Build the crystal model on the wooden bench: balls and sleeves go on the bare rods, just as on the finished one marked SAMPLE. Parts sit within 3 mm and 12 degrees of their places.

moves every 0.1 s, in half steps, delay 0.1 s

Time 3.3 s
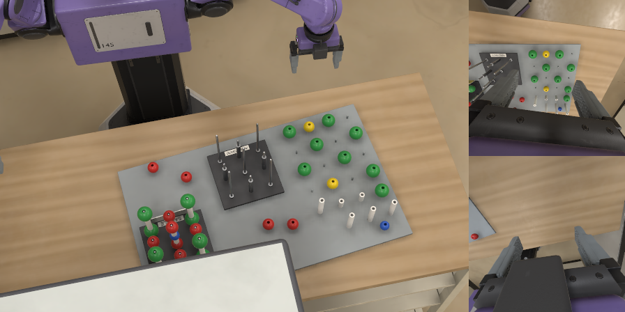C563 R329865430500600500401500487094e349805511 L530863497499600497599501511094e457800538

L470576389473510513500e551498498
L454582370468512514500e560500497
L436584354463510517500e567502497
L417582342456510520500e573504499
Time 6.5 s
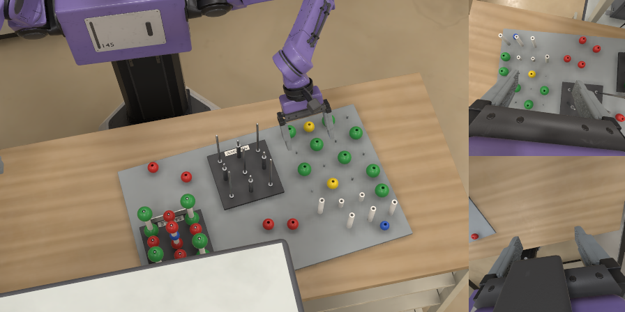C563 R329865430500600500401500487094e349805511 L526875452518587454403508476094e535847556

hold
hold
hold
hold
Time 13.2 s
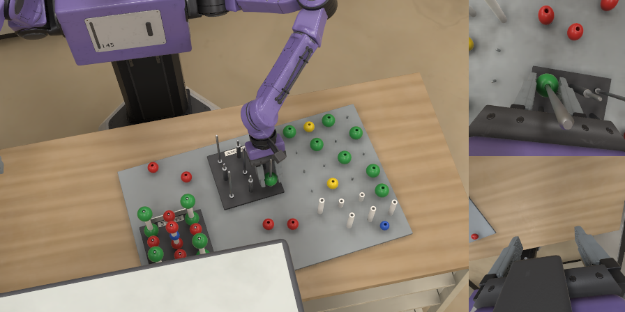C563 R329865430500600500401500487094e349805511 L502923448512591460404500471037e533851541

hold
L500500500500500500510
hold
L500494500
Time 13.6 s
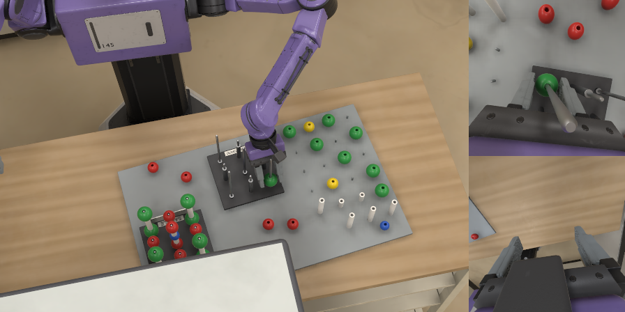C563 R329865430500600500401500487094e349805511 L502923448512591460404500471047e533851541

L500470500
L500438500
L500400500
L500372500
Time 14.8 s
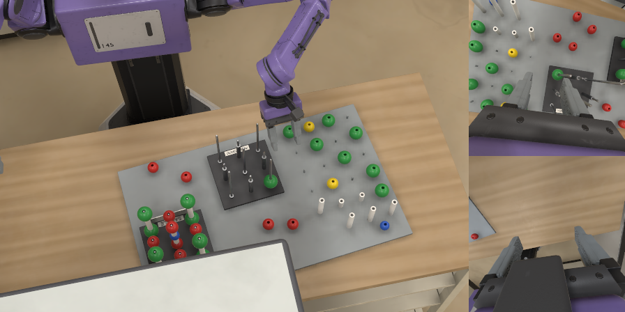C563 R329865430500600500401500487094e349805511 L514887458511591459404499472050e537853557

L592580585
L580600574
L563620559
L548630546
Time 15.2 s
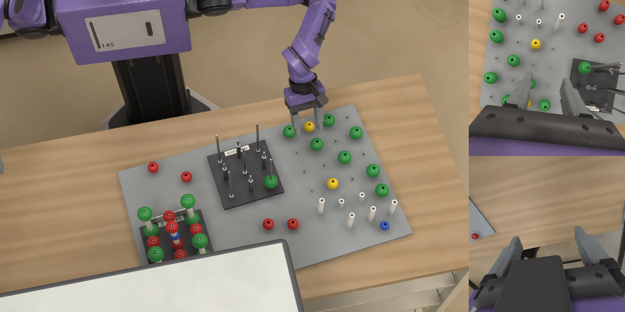C563 R329865430500600500401500487094e349805511 L528897471511590459404499472050e538877571

L530624530
L515604516
L507568508
hold
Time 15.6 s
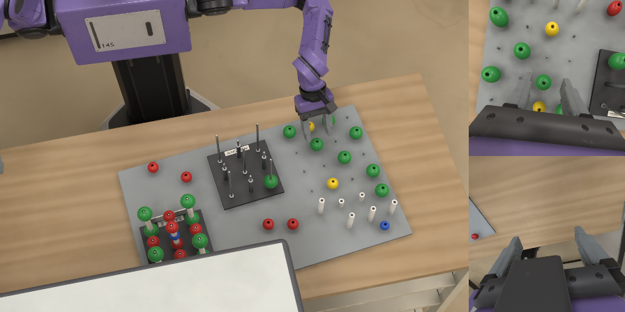C563 R329865430500600500401500487094e349805511 L535916477512591459404500471050e534889579

L500514503500498500500
hold
hold
hold
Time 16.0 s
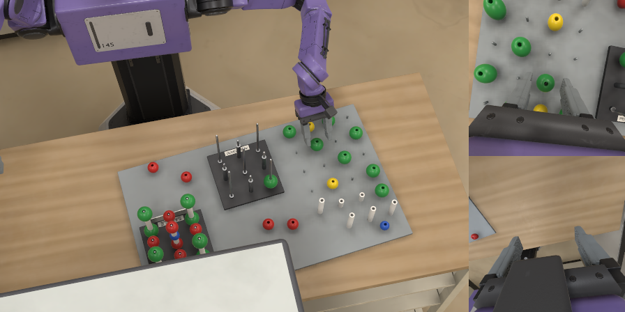C563 R329865430500600500401500487094e349805511 L535920477512591460404500471050e533891581

L500522500
L500546500
L500558500
L500554500
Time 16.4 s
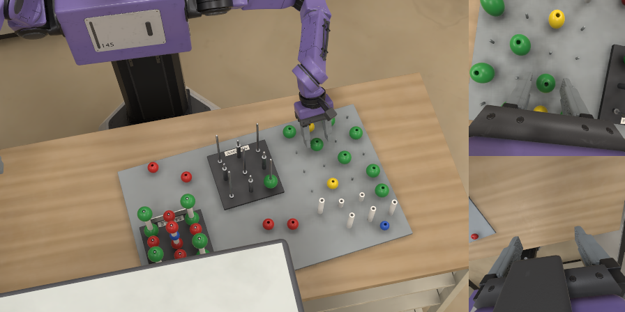C563 R329865430500600500401500487094e349805511 L535924477512591460404500470050e532891581

L500536500
hold
hold
hold
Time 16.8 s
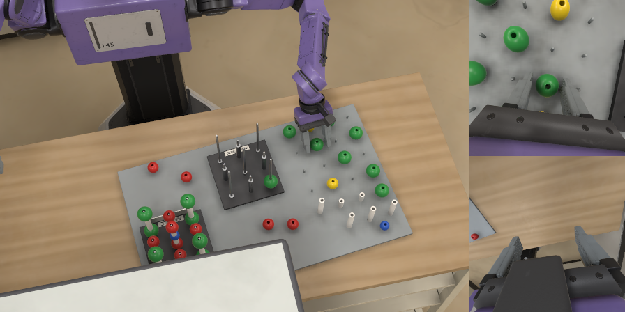C563 R329865430500600500401500487094e349805511 L535930477512591460405500470050e531893582

hold
L500500500500500500478
hold
hold
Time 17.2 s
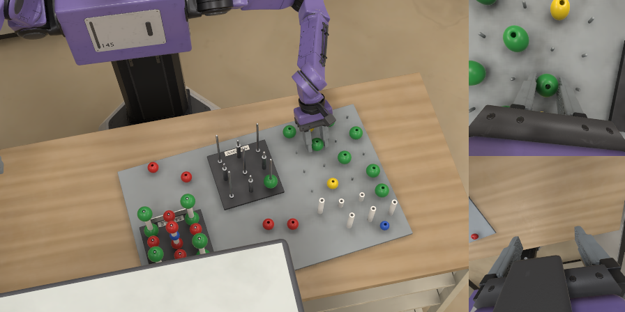C563 R329865430500600500401500487094e349805511 L535930477512591460404500470037e531893582

hold
L500484500
L498458499
L492424494
L479394487
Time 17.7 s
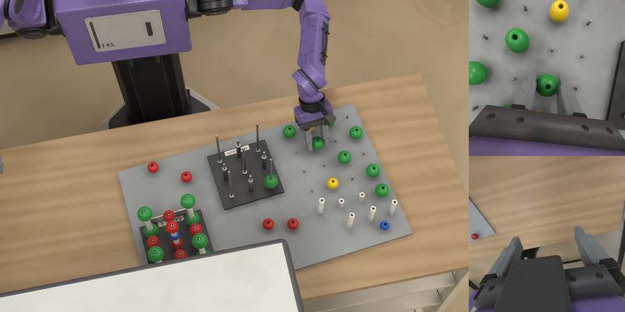C563 R329865430500600500401500487094e349805511 L535927477512591460404500470037e532893582

L462378477
L443378463
L424388452
L409402441
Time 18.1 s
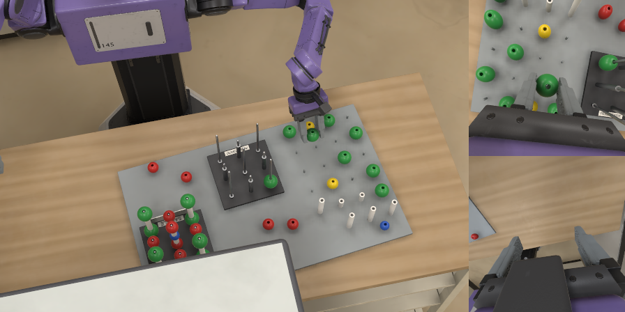C563 R329865430500600500401500487094e349805511 L529909473513591460405500470037e535885576

L399414435
L392424431
L386436429
L384444425e469366403
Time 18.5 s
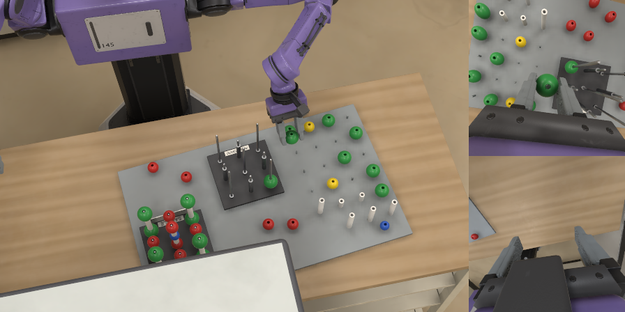C563 R329865430500600500401500487094e349805511 L514896463513591460405501470037e539864563

L378454423
L376462422
L373470419
L373478419
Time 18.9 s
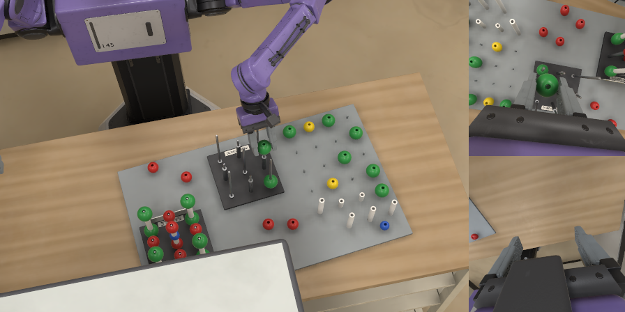C563 R329865430500600500401500487094e349805511 L496888452513591460405501470037e533844548

L384492428
L407510441
L438518459
L467516478
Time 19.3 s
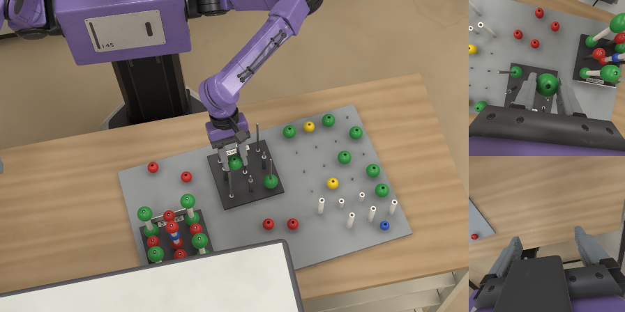C563 R329865430500600500401500487094e349805511 L478887441513591460405501470037e522834532

hold
hold
hold
hold
L500502500
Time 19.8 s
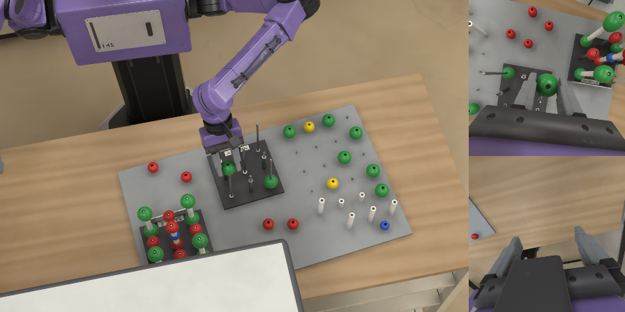C563 R329865430500600500401500487094e349805511 L476889439512591460405500470037e520834528

L502506501
L502514501
L502524501
L502542501
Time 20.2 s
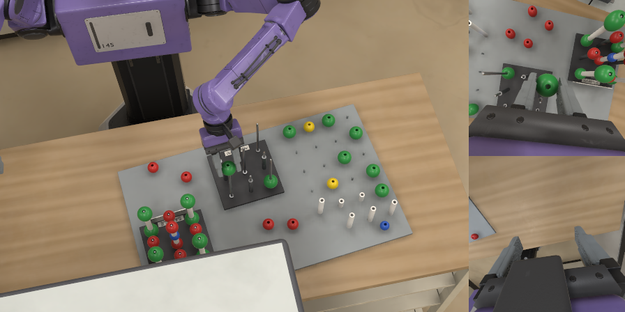C563 R329865430500600500401500487094e349805511 L476890440512591460405500470037e520834528

L500562500
L500590500
L500612500
L499626502
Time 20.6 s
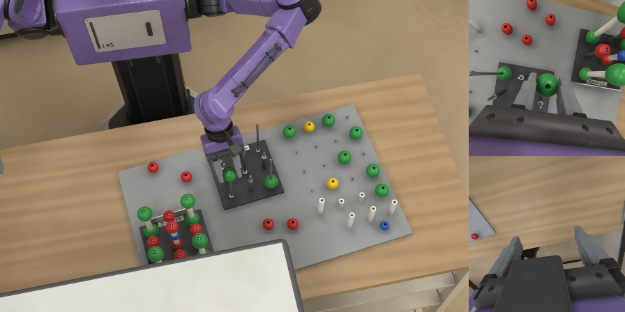C563 R329865430500600500401500487094e349805511 L476900439513591460405500470037e521836527

L499626502
L499608502
L499582502
L499550502
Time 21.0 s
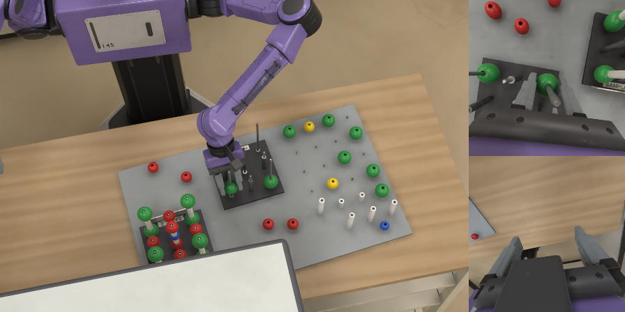C563 R329865430500600500401500487094e349805511 L476919439513591460405500470037e521843523

hold
hold
hold
hold
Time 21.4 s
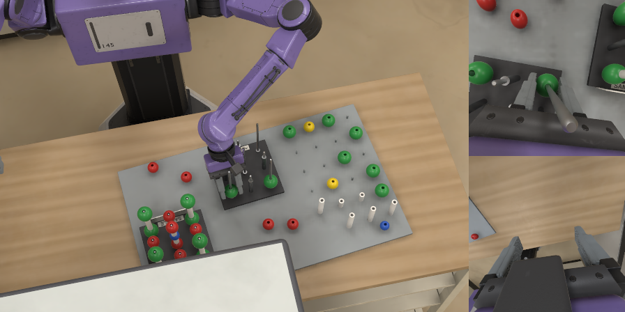C563 R329865430500600500401500487094e349805511 L476923440512591460405500470037e521845521

L500500500500500500510
hold
hold
hold
L500494500
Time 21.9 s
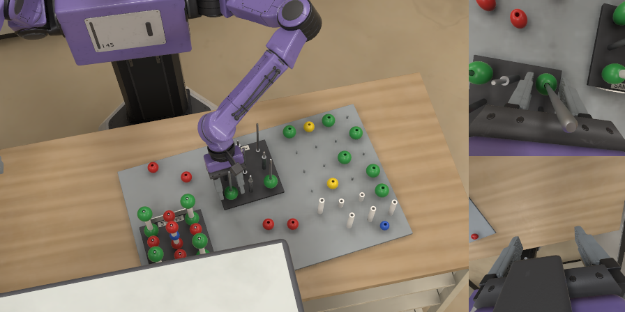C563 R329865430500600500401500487094e349805511 L476923440512591460405500470047e521845521

L500468500
L500436500
L500398500
L500370500
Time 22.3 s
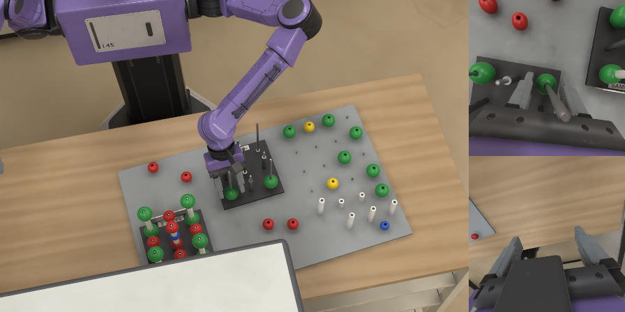C563 R329865430500600500401500487094e349805511 L476920439512591460405500470047e521844522

L500356500
L495356504
L463392517
L429440532500500500495
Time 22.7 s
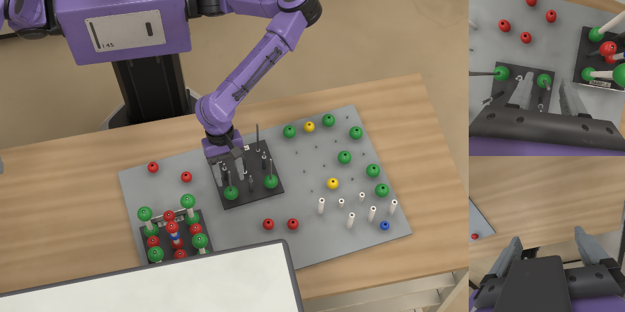C563 R329865430500600500401500487094e349805511 L476899439512591459405500470047e521837527

L400496545
L388540552
L388572552
L396594547
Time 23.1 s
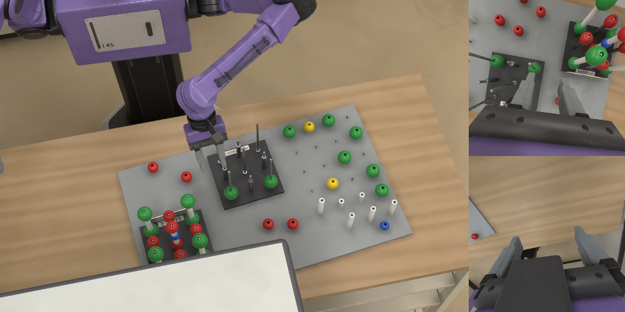C563 R329865430500600500401500487094e349805511 L464894445513590459405500470042e517832525

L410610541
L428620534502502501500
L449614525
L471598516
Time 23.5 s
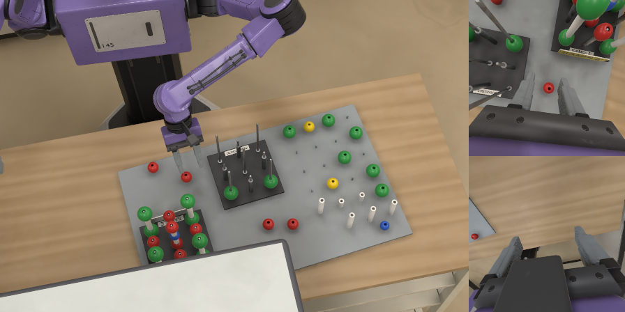C563 R329865430500600500401500487094e349805511 L449909452513590459405500470042e510834516

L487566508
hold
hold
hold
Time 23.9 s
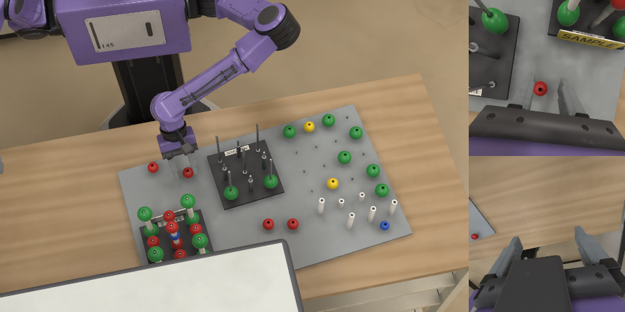C563 R329865430500600500401500487094e349805511 L445922454512591460404500471042e507838510

hold
hold
L506492519
L510486540
L518480570
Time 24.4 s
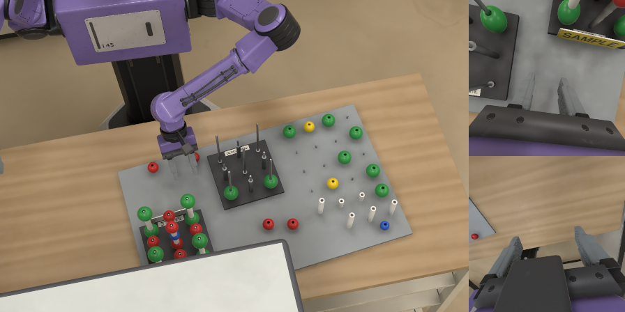C563 R329865430500600500401500487094e349805511 L445922454512591460404500471042e507838511

L523484587
L521500580
L516516559
L508520533
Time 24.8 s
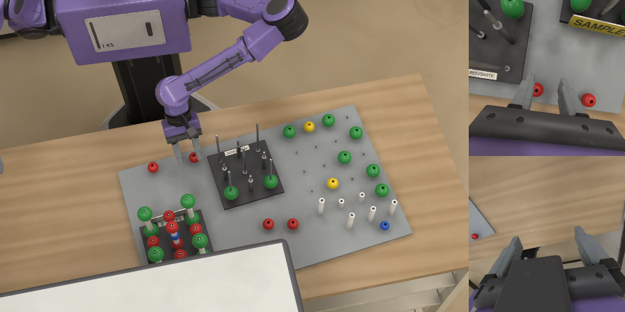C563 R329865430500600500401500487094e349805511 L448920465512591459404500471042e513837517

hold
L501506506
hold
hold
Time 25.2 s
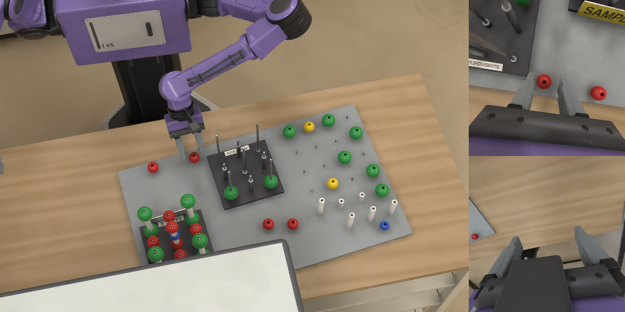C563 R329865430500600500401500487094e349805511 L449922469512591460404500471042e514837518

L504504498
L508510496
L508526496
L506538499
L502542501
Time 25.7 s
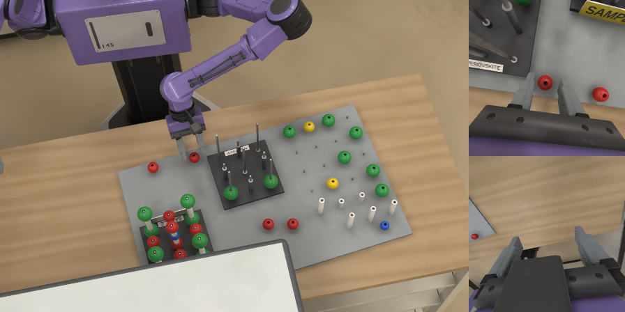C563 R329865430500600500401500487094e349805511 L450924469512591460404500471042e515838518

L500538500
L500526500
hold
hold
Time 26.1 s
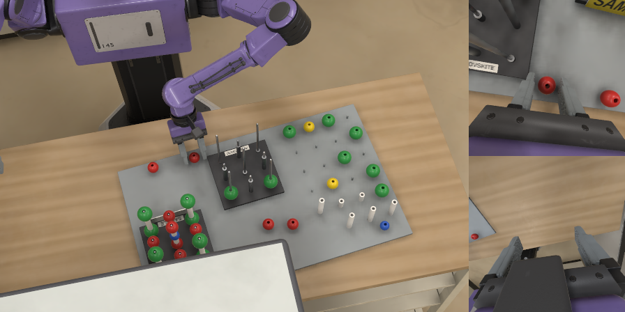C563 R329865430500600500401500487094e349805511 L450930469512591460404500471042e514840515

hold
hold
L499500502500500500479
hold
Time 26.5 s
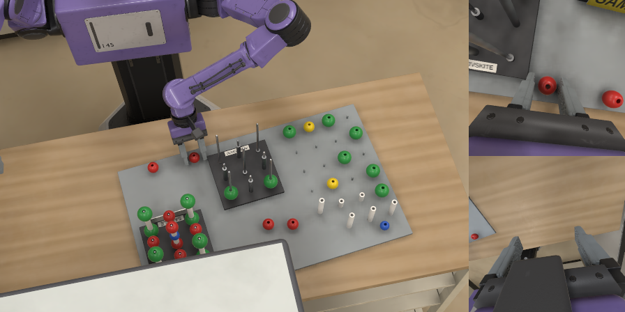C563 R329865430500600500401500487094e349805511 L450930469512591460404500471036e514841515

hold
hold
L500484500
L500458500
L501424498
